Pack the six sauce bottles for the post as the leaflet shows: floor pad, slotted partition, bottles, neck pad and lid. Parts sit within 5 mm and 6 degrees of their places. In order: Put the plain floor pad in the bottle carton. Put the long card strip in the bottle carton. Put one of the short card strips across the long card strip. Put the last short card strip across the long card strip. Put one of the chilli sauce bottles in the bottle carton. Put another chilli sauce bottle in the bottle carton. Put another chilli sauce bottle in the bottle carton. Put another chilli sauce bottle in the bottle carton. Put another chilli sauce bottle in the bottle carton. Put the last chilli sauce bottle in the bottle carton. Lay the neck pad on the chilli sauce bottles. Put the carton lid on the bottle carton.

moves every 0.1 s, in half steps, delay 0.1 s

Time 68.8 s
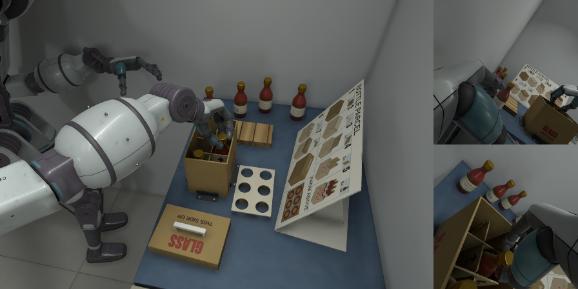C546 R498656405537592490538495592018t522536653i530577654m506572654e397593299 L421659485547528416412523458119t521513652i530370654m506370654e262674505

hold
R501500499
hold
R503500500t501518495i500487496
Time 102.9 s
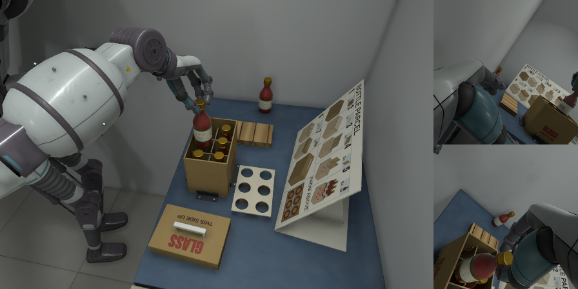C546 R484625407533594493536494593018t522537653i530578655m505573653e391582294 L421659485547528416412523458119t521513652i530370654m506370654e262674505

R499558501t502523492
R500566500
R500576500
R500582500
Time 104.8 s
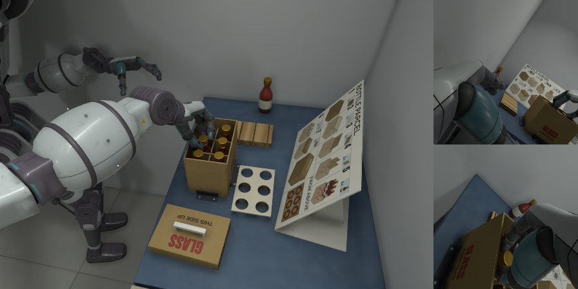C546 R484656407533594494536494593024t521534652i530580655m505576654e391590295 L421659485547528416412523458119t521513652i530370654m506370654e262674505

hold
Ri500502500
Rt500500501m500504500
R500484500
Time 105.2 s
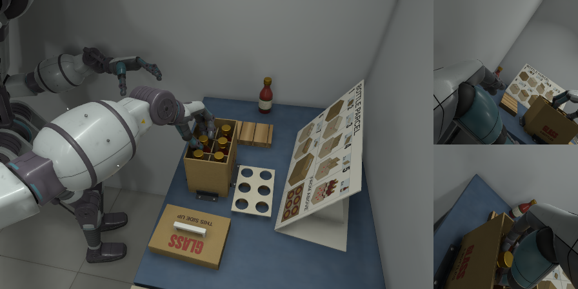C546 R484656407533594494536494593030t521532653i530583655m505579654e391590295 L421659485547528416412523458119t521513652i530370654m506370654e262674505

R499454501m501503501
R514438518500506503500t500501500
R538444547505518507500
R561464573509528511500m500501500
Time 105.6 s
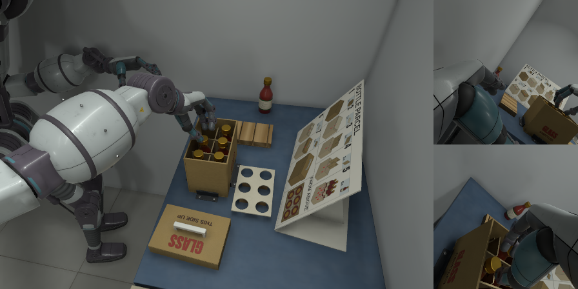C546 R487646411530595493541494591030t521533653i530583655m506582655e395591298 L420659485547528416412523458119t521513652i530370654m506370654e262674505

R572478585511532512500
R575488588511534512500e596558582
R573490589511536512500e593552588
R573490589509536511500e588548594
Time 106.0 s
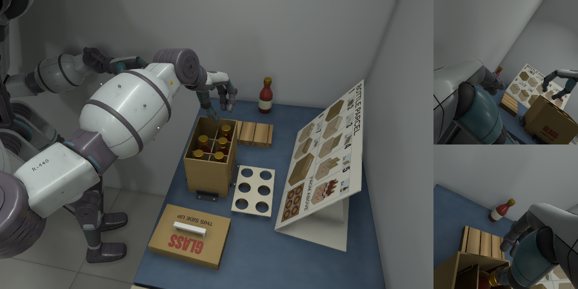C546 R501643428519598495562492578030t521533653i530583655m506583655e415603314 L421659485547528417412523458119t521513652i530370654m506370654e262674505

R572492591510534509500e584544598
R573496589510534509500e577538600
R573500589512536511500e573532605
R573498589512536511500
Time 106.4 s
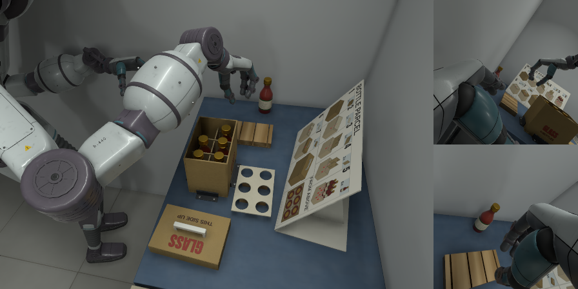C546 R516642447509600499580493560030t521533653i530583655m506583655e431611335 L421659485547528417412523458119t521513652i530370654m506370654e262674505

R573500589510536509500
R573504589509536511500
R573504589510534509500
R573508586510534509500
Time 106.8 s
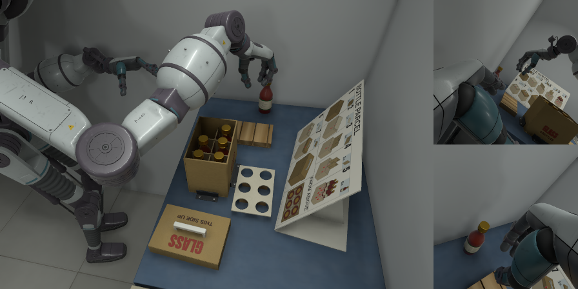C546 R530642465500600505592498538030t521533653i530583655m506583655e443615358 L421659485547528417412523458119t521513652i530370654m506370654e262674505

R570514584510534509500
R563516574509530508500e533496601
R550514561506526505500
R535510539504518501500
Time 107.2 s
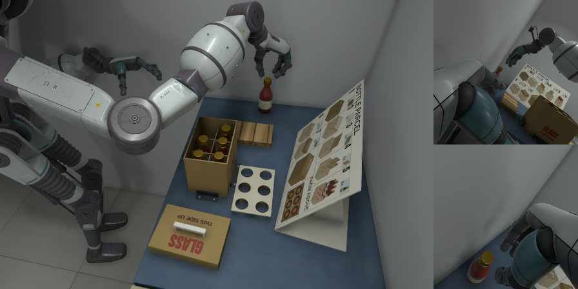C546 R543645481494599512598504518030t521533653i530583655m506583655e450614379 L421659485547528416412523458119t521513652i530370654m506370654e262674505

R515506519503508500500
R504502501
hold
hold
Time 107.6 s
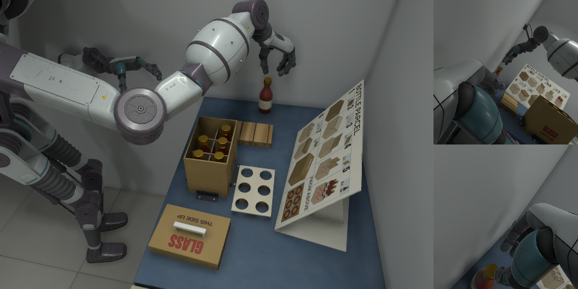C546 R545645483494599514599504514030t521533653i530583655m506583655e451614382 L421659485547528416412523458119t521513652i530370654m506370654e262674505

hold
R495510503510500501500t500499500i500501500m500501500
R487520502523502501500t500496500i500504500m500504500
R484532500529502504500
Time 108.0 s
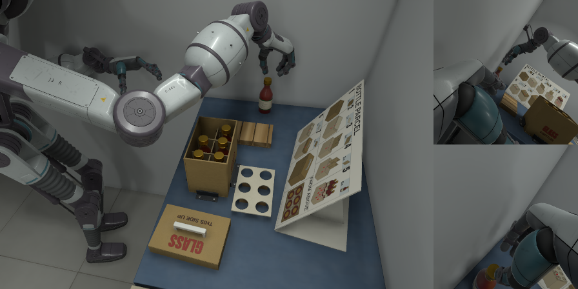C546 R543648484494597523599503514035t521531653i530586655m506586655e449618380 L421659485547528416412523458119t521513652i530370654m506370654e262674505

R487532499526500504500
R490530502517500502500
R495532503
R499528501503500500500
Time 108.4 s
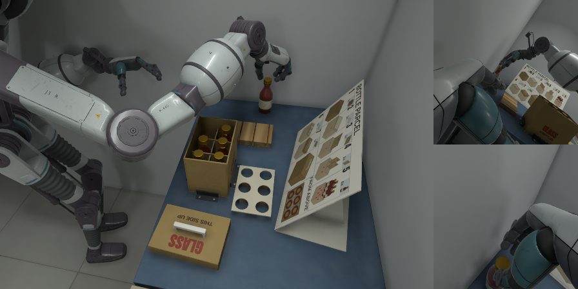C546 R541654485492594533599503514038t521529653i530587655m506587655e445625377 L421659485547528416412523458119t521513652i530370654m506370654e262674505

R500526500
R501516499
hold
R500500500
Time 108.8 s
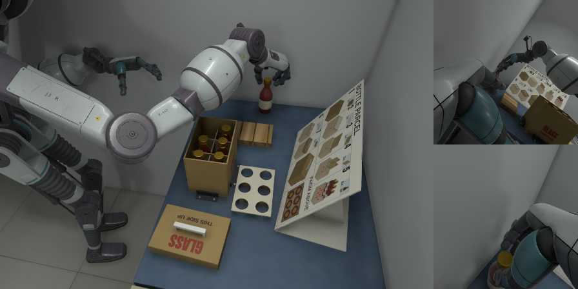C546 R541657485492594533599503515038t521529653i530587655m506587655e444626377 L421659485547528416412523458119t521513652i530370654m506370654e262674505

hold
hold
hold
Rt500505500i500496500m500496500
Rt500506500i500494500m500495500
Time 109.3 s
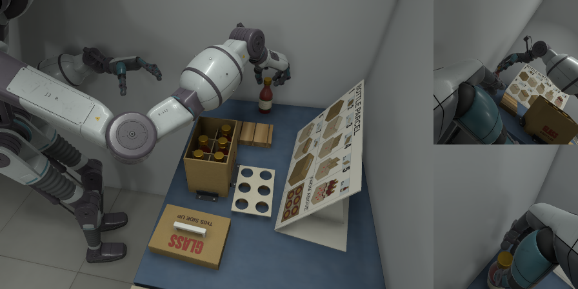C546 R541657485492594533599503515037t521530653i530586655m506586655e444626377 L421659485547528416412523458119t521513652i530370654m506370654e262674505

Rt500506500i500494500m500495500
Rt500505500i500494500m500495500
Rt500501500i500494500m500495500
Rt500499500i500494500m500495500
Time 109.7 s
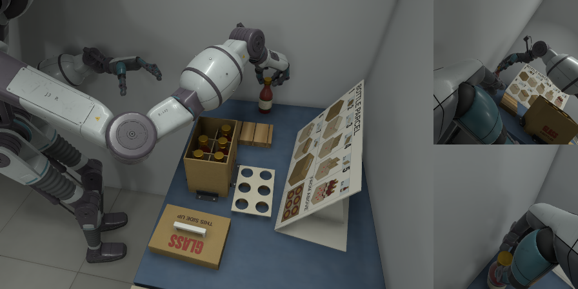C546 R541657485492594533599503515025t521535654i530579655m506580655e444626377 L421659485547528416412523458119t521513652i530370654m506370654e262674505

Ri500499500m500495500
Rm500495500
Ri500501499m500494500
Rt501506499i500494499m500498499
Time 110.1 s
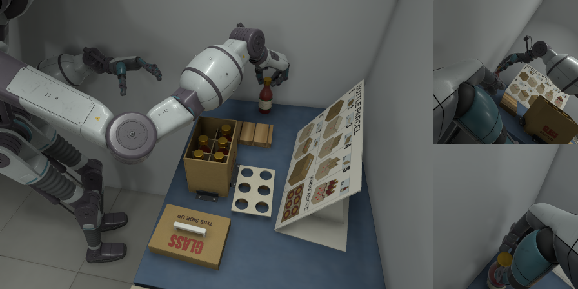C546 R541657485492594533599503514023t521533654i530579655m506574655e444626377 L421659485547528416412523458119t521513652i530370654m506370654e262674505

Rt501517496i499488497m500496498
Rt502526492i499483495m500494496
R499494499500502500500t502526492i499483494m500493496
R496482496t502519494i500486495m500494497
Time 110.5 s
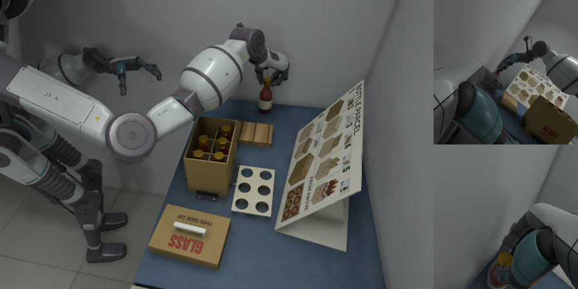C546 R541657485492594533599503514019t520536653i530577655m505574654e444626376 L421659485547528416412523458119t521513652i530370654m506370654e262674505

R489464488500506500500t503520494i500485495e502486483
R482448478500510500500t503523493i499484494m501493497e501482472
R471434466500516500500t504525492i499482494m501492497
R462426456500522500500t504527492i499481493
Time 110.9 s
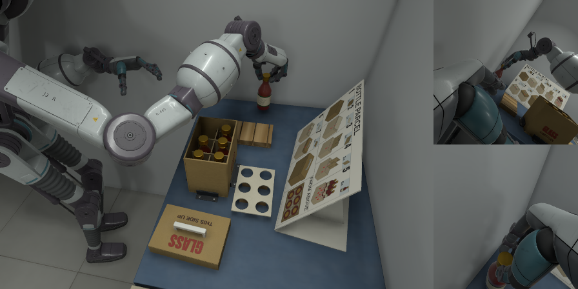C546 R538648481495594534600503507019t520536653i530576655m506574654e443624371 L421659485547528416412523458119t521513652i530370654m506370654e262674505

R451418446500526500500
R445420438499530501500
R441422434500534503500
R439424430500534503500e491478452
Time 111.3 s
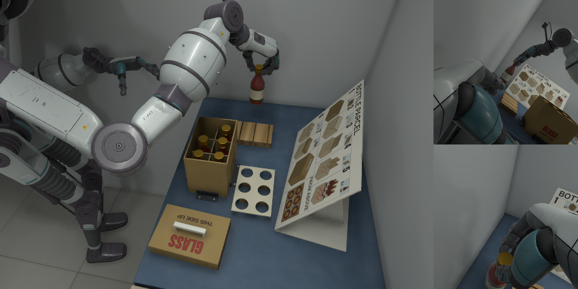C546 R526630467504594535598503482019t520536653i530577655m506574654e441622361 L421659485547528416412523458119t521513652i530370654m506370654e262674505

R438426429499534501500e493474454
R436428427499536501500e493474459
R436432427497536503500e494478465
R433438425497536503500e492478466
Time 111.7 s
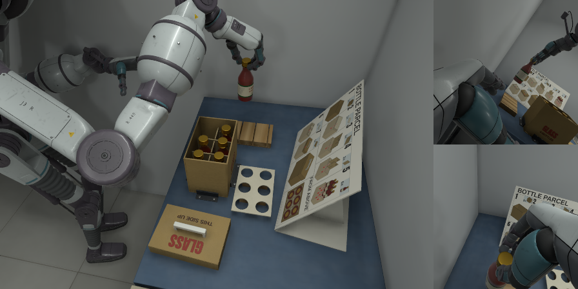C546 R513616451512594533591503458019t520536653i531577655m506574654e438618351 L421659485547528416412523458119t521513652i530370654m506370654e262674505

R432446423497538503500e493464456
R429454421499540501500e492436437
R428466418497540503500e488414423
R430482416497538503500e481412422
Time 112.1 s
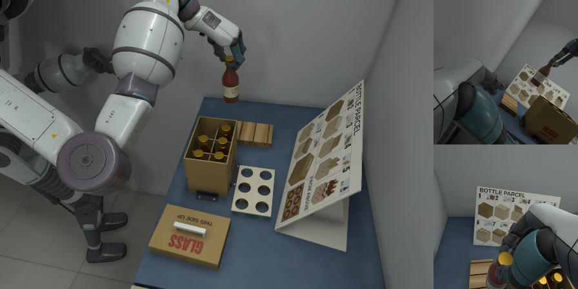C546 R499608435521593529575503434019t520536653i531577655m506574654e436607339 L421659485547528416412523458119t521513652i530370654m506370654e262674505

R436494425497534503500e476420428
R445504435499530504500e475422438
R457506452499522504500e478432449
R471510464500516503500t505526492e482452466
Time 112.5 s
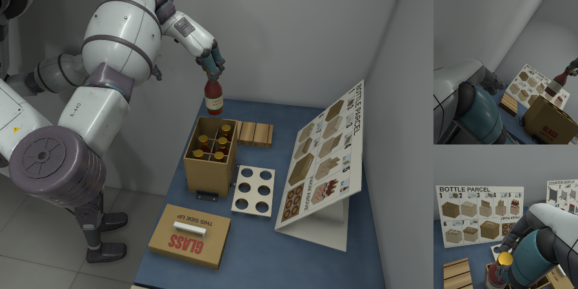C546 R490609423526593524563503422019t520536653i531577655m506574654e431591326 L421659485547528416412523458119t521513652i530370654m506370654e262674505

R482512478500510503500e489472479
R492506491e495478490
R499502499e500484497
Re500492500
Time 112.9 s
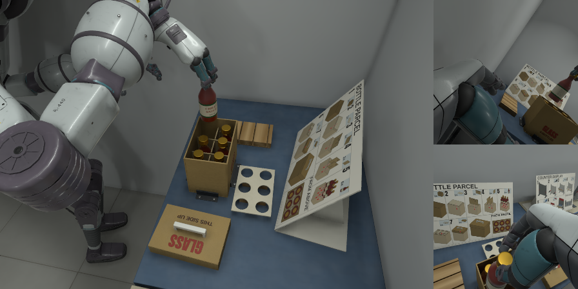C546 R488611420526594523559504419019t521536653i531577655m506574654e429587322 L421659485547528416412523458119t521513652i530370654m506370654e262674505

hold
hold
hold
R494520500496500502500e501492496
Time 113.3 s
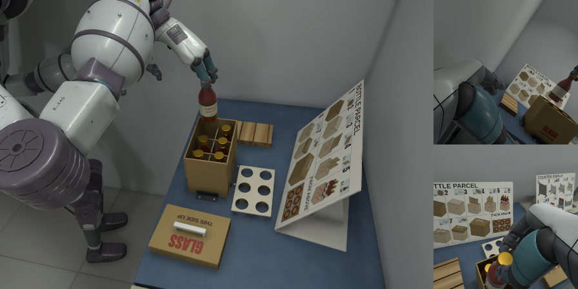C546 R488611420526594523559504419019t521536653i531577655m506574654e429587323 L421659485547528416412523458119t521513652i530370654m506370654e262674505

R492540501495500503500e500484494
R490554502496500502500e498484493
R493550505e497488495
R493554505e497500497
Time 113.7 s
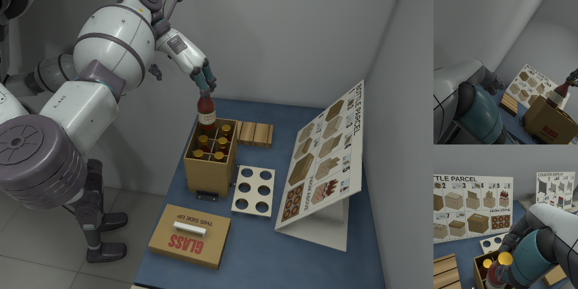C546 R486621421525595520559502419019t521536653i531577655m506573654e429584322 L421659485547528416412523458119t521513652i530370654m506370654e262674505

R497552503e496512499
R500558500e493522496
R501564499501500501500e491524495
R501572496503500503500e488526495
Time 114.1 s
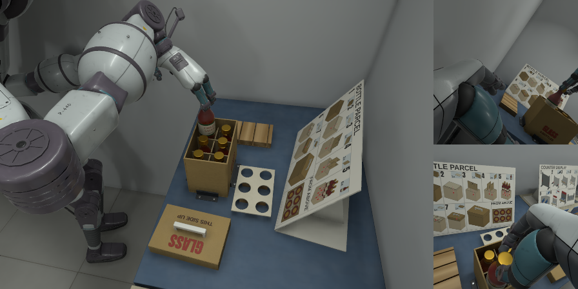C546 R486633421524595521559503419019t521536653i531577655m506573654e428588321 L421659485547528416412523458119t521513652i530370654m506370654e262674505

R502580494503500503500e487530494
R504578496503500503500e488528495
R503572497e490526496
R501552499501500501500e491518498
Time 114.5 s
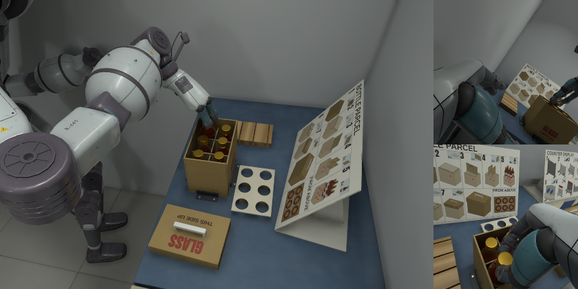C546 R487651421522595522559505419019t521536653i531577655m506573654e426594321 L421659485547528416412523458119t521513652i530370654m506370654e262674505

R499534499e494512498
R499516499t505526491i499480492m501493497
hold
hold
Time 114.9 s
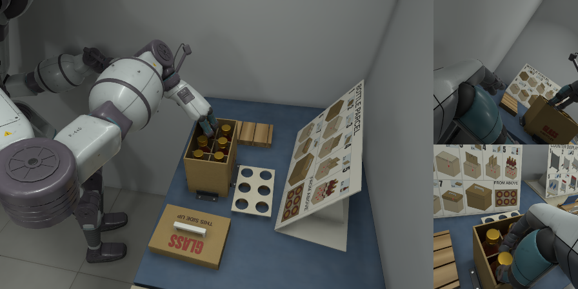C546 R487655420522595523559506419019t521536653i531576655m506574654e425595321 L421659485547528416412523458119t521513652i530370654m506370654e262674505

hold
hold
R500500500t504520495i498485495m500495498
Rt501507498i499495498m500498499
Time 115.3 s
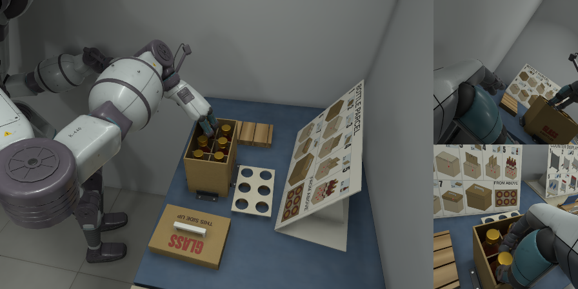C546 R487655420522595523559506419019t521536653i531577655m506574654e425595321 L421659485547528416412523458119t521513652i530370654m506370654e262674505

Rt500499500i501500500m500501500
Ri501500500
Rt500499500i501500500m500501500
Rt500499500i500500499m500501500
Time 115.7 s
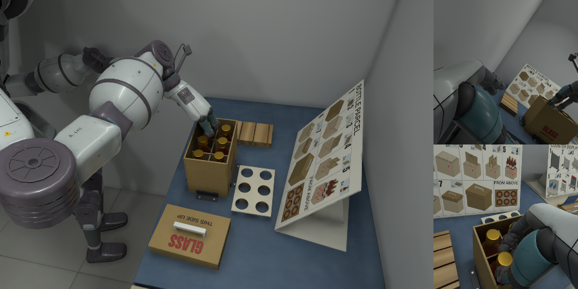C546 R487655420522595523559506419022t521534653i531579655m506575655e425595321 L421659485547528416412523458119t521513652i530370654m506370654e262674505

Rt500497500i500502500m500503500
Rt500495500i499505500m500507500
Rt500494500i498505499m500509499
Rt499494500i499503499m500508499
R499496501i499500500m500506500
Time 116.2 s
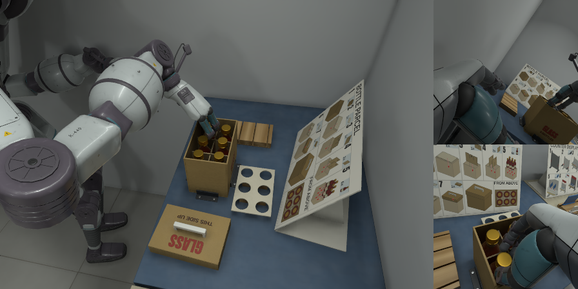C546 R487655420522595523559506419031t523533653i530584654m506583654e425595321 L421659485547528416412523458119t521513652i530370654m506370654e262674505

R499478501m500502500
R497458500t498495501m500498501
R497450500
R500458500t500502500m500497500
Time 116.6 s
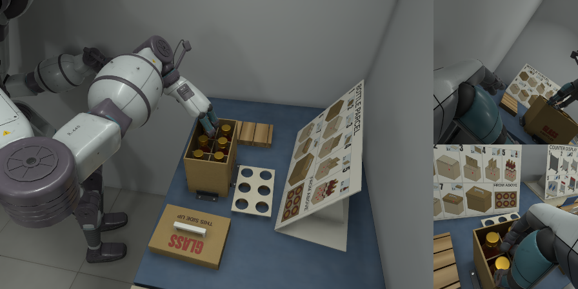C546 R487649420522595523559506419037t521528653i530583655m506585654e425593320 L421659485547528416412523458119t521513652i530370654m506370654e262674505

R500476500t500505500
R501490501t500505500m500499500
hold
Rt500502500
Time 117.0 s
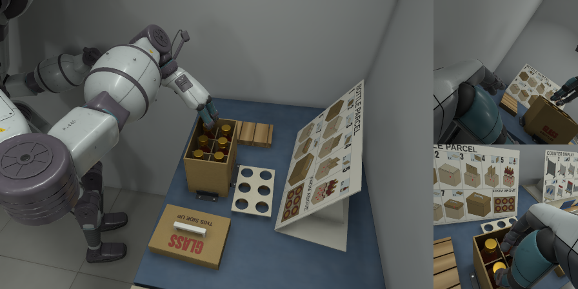C546 R486645420522595523559506419031t521532653i530583655m506583654e426592320 L421659485547528416412523458119t521513652i530370654m506370654e262674505

hold
Rt500496501i499507502m500495497
Rt500481503i498522503m501480483
Rt500467501i494536500m502474463
Rt500463498i493536496m502479451
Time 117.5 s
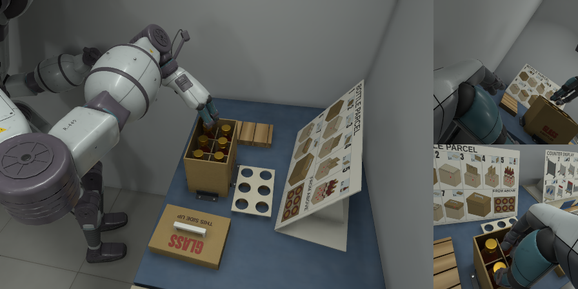C546 R486645421522595523559506419042t521521656i528598658m507569643e426592320 L421659485547528416412523458119t521513652i530370654m506370654e262674505

Rt501471496i495524495m502491459
Rm501497480
Rm500499493
Rm500500496
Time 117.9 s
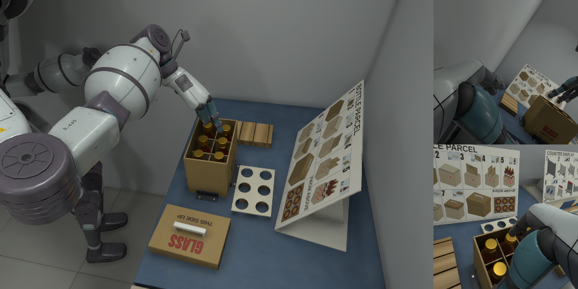C546 R486645421522595523559506419084t522487652i522629653m509554596e426592320 L421659485547528416412523458119t521513652i530370654m506370654e262674505

Rm500501497
hold
Rt499500500
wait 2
R520492475499492501500t500508502i499490502e485480478
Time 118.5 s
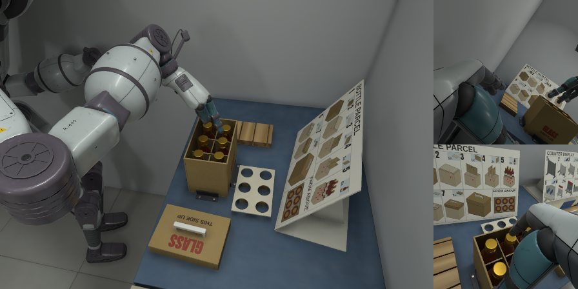C546 R486645421522595523559506419086t521486652i522629653m509554593e426592320 L421659485547528416412523458119t521513652i530370654m506370654e262674505

R541482451499486501500t500512502i499487502e468468461
R558472428497480503500i500486501e454462449
R566470419497478503500t500508500i500489500e450464451
R571468414496476504500t500508500i500490500e449464452
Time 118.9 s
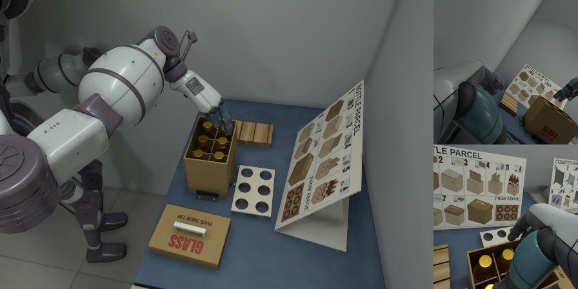C546 R497640408517596523568505427065t522499654i522612655m509554593e418586312 L421659485547528416412523458119t521513652i530370654m506370654e262674505

R573466415497476503500t500509499i500490500e454468459
R573466415497476503500t500509500i500489500e460474467
R571472414496474504500t500509500i500489500e466480472
R573486415496472504500t500510500i500489500e472484478
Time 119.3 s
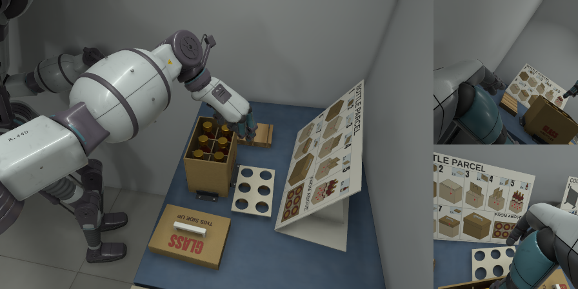C546 R513633389508597522582506442044t522511654i522597655m509554593e410580305 L421659485547528416412523458119t521513652i530370654m506370654e262674505

R566514422496470504500t500510500i501489500e479492484
R546556445496470504500t500509500i501489500
R525588472496470502500t500509500i501495500
R509614490496472502500t500510500i500496500
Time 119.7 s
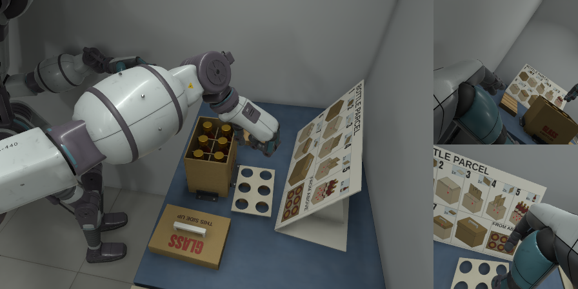C546 R521646379499598520592508461027t522523654i523587655m509554593e408581303 L421659485547528416412523458119t521513652i530370654m506370654e262674505

R505614497496476502500t500501500
R503614500497478503500t500504499i501491499m500500499e508526509
R501610501497478503500t500501500i500499500m499500500e509524511
R500592500496480502500t500505500m500500501
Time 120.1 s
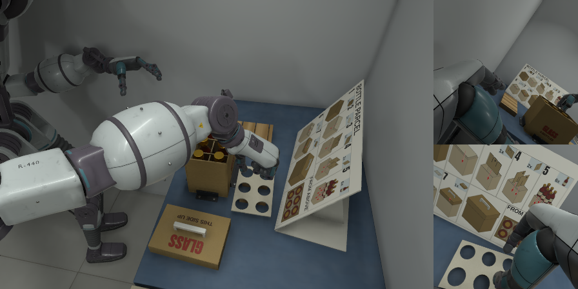C546 R522666379494598517596510474021t522527653i523581654m508554592e409586305 L421659485547528416412523458119t521513652i530370654m506370654e262674505

R500570500497486500500t500504500i500500499m500500501
R500538500500492500500i500502500
hold
hold
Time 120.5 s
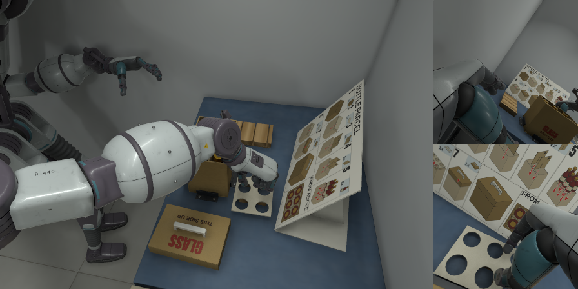C546 R522675379493598516598510481019t522530653i523584655m509554593e410589306 L421659485547528416412523458119t521513652i530370654m506370654e262674505

hold
R502516513
R506530524
R506540524500498500500
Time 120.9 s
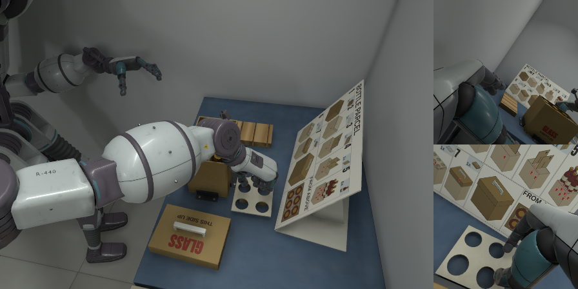C546 R522678381492598516598511481019t522530653i523585655m509554593e412591308 L421659485547528416412523458119t521513652i530370654m506370654e262674505

R505538512
R502536504
R499532501
R500518500
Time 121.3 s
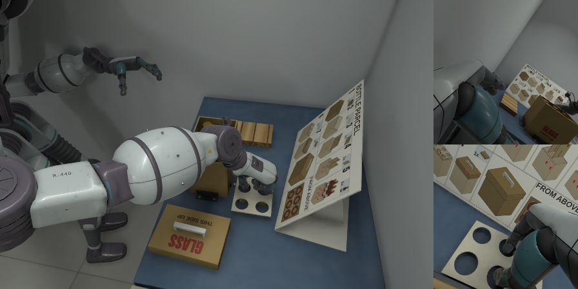C546 R522686383492598516598510482019t522530653i523585655m509554593e413594310 L421659485547528416412523458119t521513652i530370654m506370654e262674505

hold
R500500500
hold
Rt500501500i500499500
Rt500505500i500496500
hold
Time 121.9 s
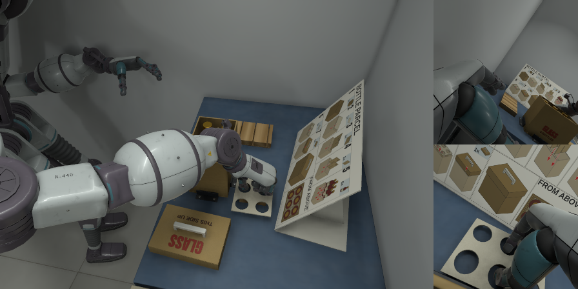C546 R522687383493598516598510482018t522531653i523584655m509554593e413595310 L421659485547528416412523458119t521513652i530370654m506370654e262674505

Rt499505500i500495500
Rt499504500i500495500
Rt500504500
Rt500504500i500495500
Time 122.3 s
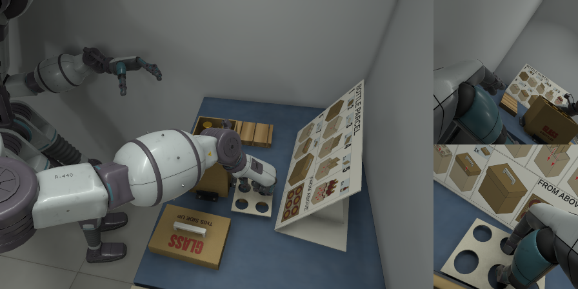C546 R522687383493598516598510482008t521537653i523578655m509554593e413595310 L421659485547528416412523458119t521513652i530370654m506370654e262674505

Rt500501500i500498500
Rt500502499i500497499m500500499
Rt501506498i501494498m500499496
R500496500t501507498i501494498
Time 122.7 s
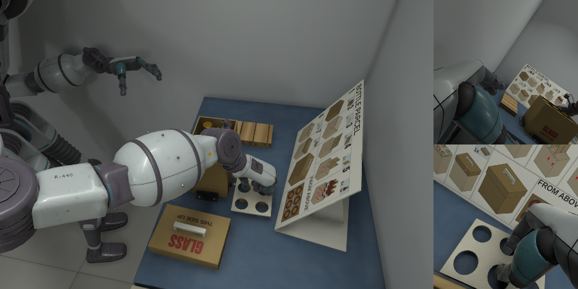C546 R522687383493598516598510482007t521538653i524576655m509554593e413595310 L421659485547528416412523458119t521513652i530370654m506370654e262674505

R500472500t501507498i501494498m500500496e500482494
R500440500m500500496
R500410500503500497500m500500496
R497396500505500497500m500500496
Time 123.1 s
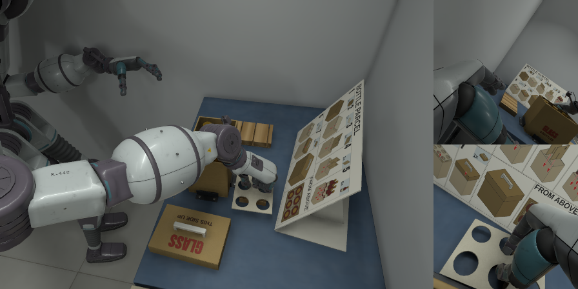C546 R522676383494598516598509482006t522539653i524576654m509554587e412590308 L421659485547528416412523458119t521513652i530370654m506370654e262674505

R499392499508500497500
R499390499508500497500m500500496
R500392497507500495500e482464481
R500390500507500495500m500500496e481466483
